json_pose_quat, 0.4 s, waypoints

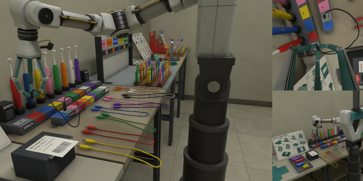R 626 54 144, 18 -6 -98, -65 74 -17, 10, tips 0 -12 198, 10 5 198, -9 6 198. Base. Camera 45 644 391, 28 -91 -31, -96 -29 -1
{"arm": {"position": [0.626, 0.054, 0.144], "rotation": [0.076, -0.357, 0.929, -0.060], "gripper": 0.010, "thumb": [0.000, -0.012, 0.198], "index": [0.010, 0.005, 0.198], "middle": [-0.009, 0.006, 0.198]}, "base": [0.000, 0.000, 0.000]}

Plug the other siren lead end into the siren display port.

{"arm": {"position": [0.669, 0.091, 0.140], "rotation": [0.006, -0.263, 0.965, -0.005], "gripper": 0.000, "thumb": [0.000, -0.004, 0.196], "index": [-0.004, 0.000, 0.193], "middle": [0.004, 0.000, 0.193]}}
